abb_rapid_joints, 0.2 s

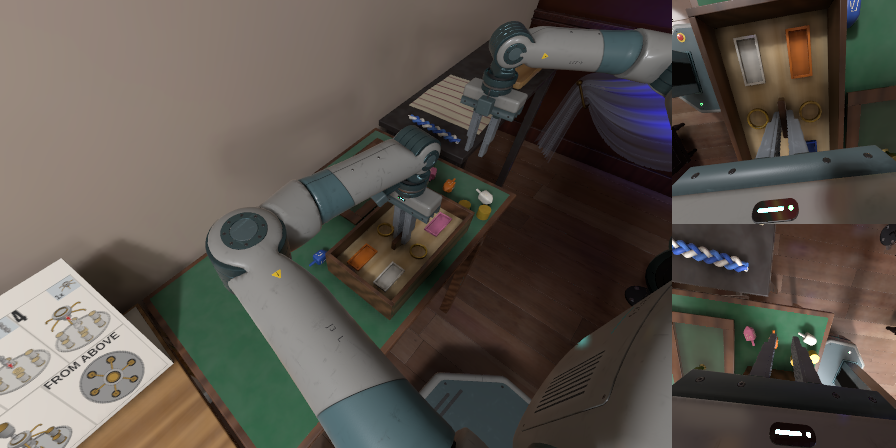R joints 100 68 -92 111 -84 95 -52, 529 -421 131, 0 0 -100, -100 -9 0, 28. L joints 93 3 -93 99 92 -86 11, 501 -108 63, 0 0 -100, 100 9 0, 12. Torso joints 590. Base. Camera 229 284 702, 50 -37 -78, -66 -75 -7
T_ROB_R: MoveAbsJ [100.2,68.0,-92.2,111.0,-83.9,95.3,-51.8], vmax, fine, tool0;
T_ROB_R: g_MoveTo 27.8;
T_ROB_L: MoveAbsJ [92.9,3.3,-93.5,99.4,92.1,-86.3,10.9], vmax, fine, tool0;
T_ROB_L: g_MoveTo 11.6;
Set_torso [589.7];
Set_base [0.0,0.0,0.0];

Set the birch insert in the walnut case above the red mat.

T_ROB_L: MoveAbsJ [92.4,3.3,-93.8,99.3,91.6,-86.0,10.9], vmax, fine, tool0;
T_ROB_L: g_MoveTo 0.0;
Set_base [0.1,-0.2,0.0];
